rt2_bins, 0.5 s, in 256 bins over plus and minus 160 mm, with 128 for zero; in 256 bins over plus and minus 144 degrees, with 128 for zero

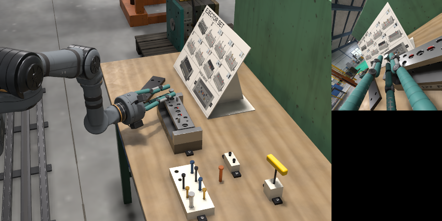R 666 362 112, 91 42 -5, 42 -91 0, 25. Base. Camera 336 -968 966, 19 80 -56, 97 -25 -2

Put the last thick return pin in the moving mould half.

0 112 121 131 128 128 128 205 128 128 128
